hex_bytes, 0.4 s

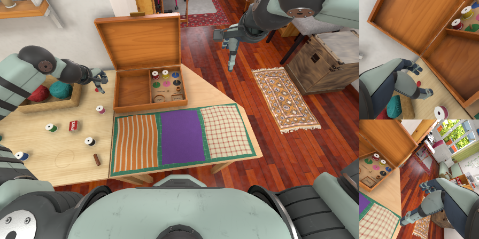R 145 298 371, 0 100 0, 0 0 100, 81, tips 13 -10 103, 18 89 104, 3 90 105, -11 90 102. L -332 493 427, 0 100 0, 11 0 -99, 50, tips 12 -8 105, 20 -70 105, 6 -70 105, -8 -34 55. Base. Head 0 62. Camera 1365, 0 89 47, 100 0 0

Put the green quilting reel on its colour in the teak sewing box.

8057FF7FF8008008000008008008008008008008008008008008008004219F081C7EF7FD52B626800800800800800800800800800800800800800800800800800
